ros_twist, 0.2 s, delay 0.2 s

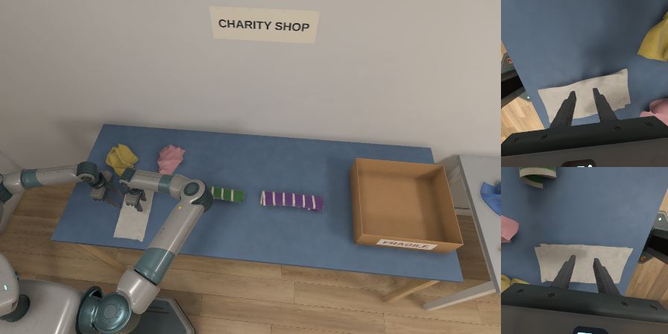R 577 -54 904, 0 14 -99, -100 4 1, 44. L 589 66 905, -1 -13 -99, 100 -4 0, 42. Base. Camera -2 -655 2245, 53 7 -85, 10 -100 -2

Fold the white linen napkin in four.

right_twist: {linear: {x: 0.002, y: 0.002, z: 0.000}, angular: {x: 0.00, y: 0.00, z: 0.00}}
right_gripper: {position: 0.044}
left_twist: {linear: {x: -0.002, y: -0.003, z: -0.002}, angular: {x: 0.00, y: 0.00, z: 0.00}}
left_gripper: {position: 0.042}
cmd_vel: {linear: {x: 0.000, y: 0.000}, angular: {z: 0.00}}
